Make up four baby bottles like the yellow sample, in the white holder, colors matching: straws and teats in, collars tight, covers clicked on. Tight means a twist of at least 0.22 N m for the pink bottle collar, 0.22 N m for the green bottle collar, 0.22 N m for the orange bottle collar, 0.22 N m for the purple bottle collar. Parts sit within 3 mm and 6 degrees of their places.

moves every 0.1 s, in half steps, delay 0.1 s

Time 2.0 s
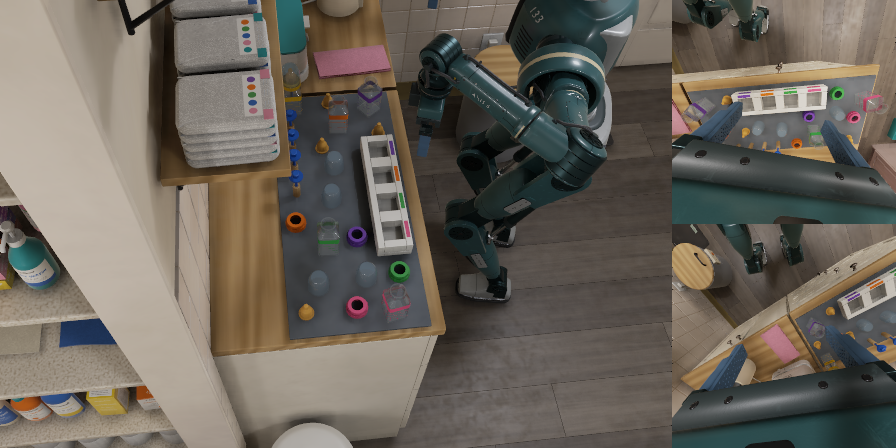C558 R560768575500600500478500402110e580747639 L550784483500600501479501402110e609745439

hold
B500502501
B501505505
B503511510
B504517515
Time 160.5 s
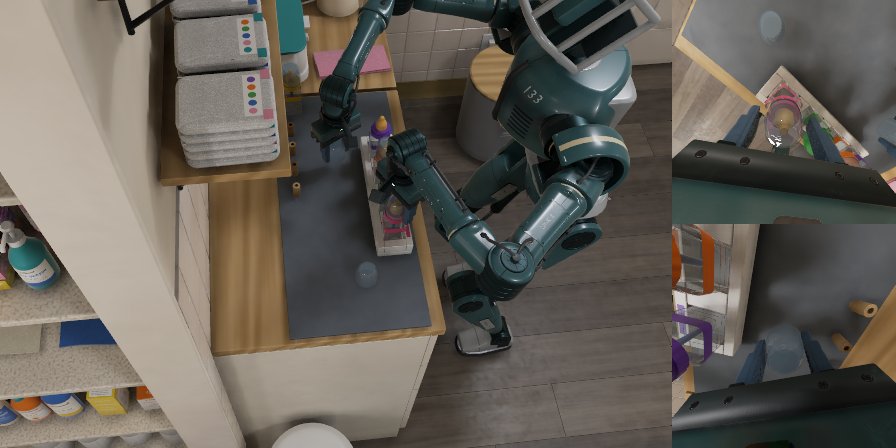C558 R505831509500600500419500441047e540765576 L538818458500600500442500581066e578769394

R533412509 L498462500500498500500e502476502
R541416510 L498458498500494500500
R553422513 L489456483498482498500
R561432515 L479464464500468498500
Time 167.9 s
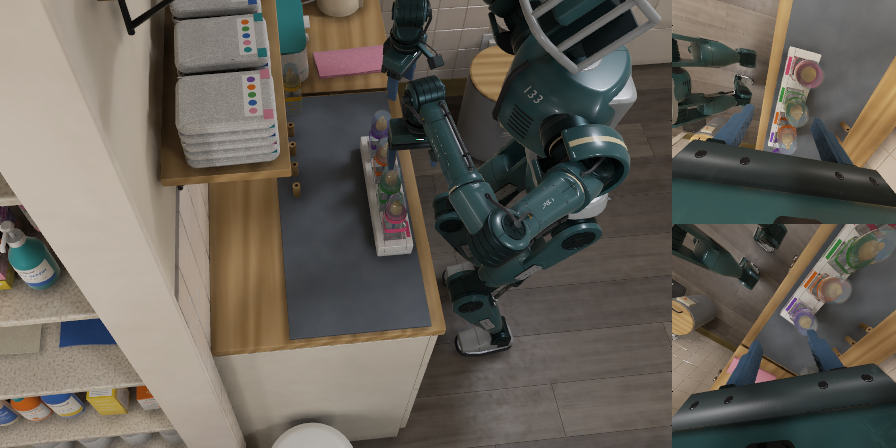C558 R540793522500600500444500417062e550747596 L547795471499600500401500490080e575755401

L523490486
hold
hold
hold
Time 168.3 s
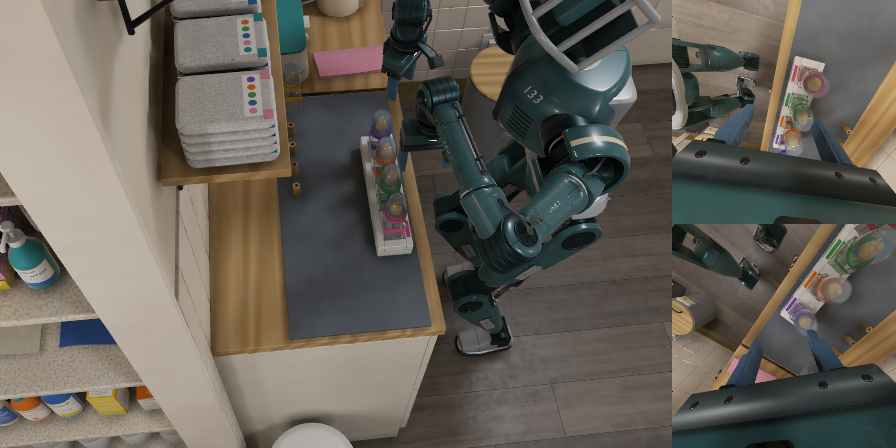C558 R540793522500600500444500417062e550747596 L550793469500600500401500490080e577754399

hold
hold
hold
hold
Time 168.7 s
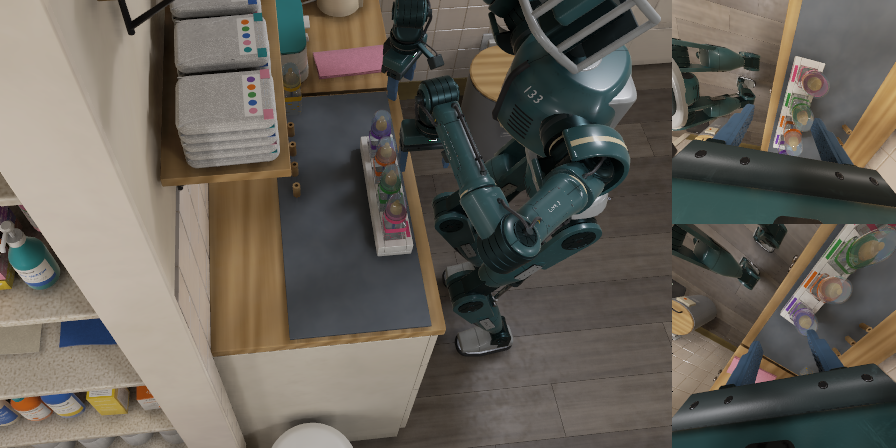C558 R540793522500600500444500417062e550747596 L550793469500600500401500490080e576754400

hold
hold
hold
hold
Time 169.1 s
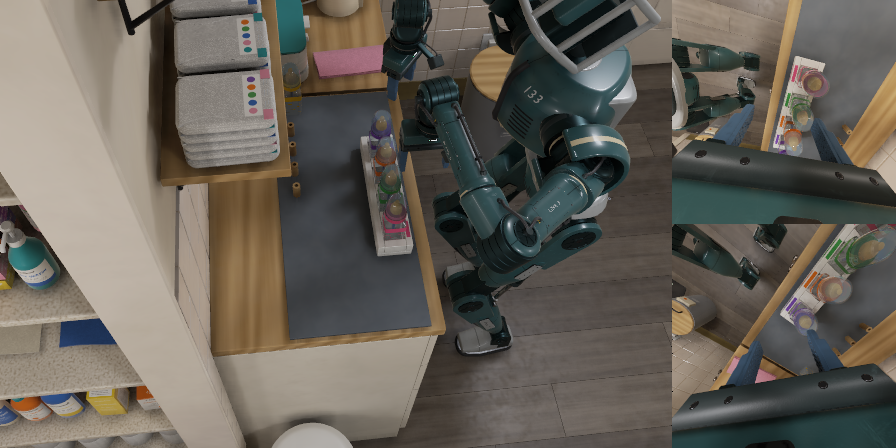C558 R540793522500600500444500417062e550747596 L550793469500600500401500490080e576754400

done
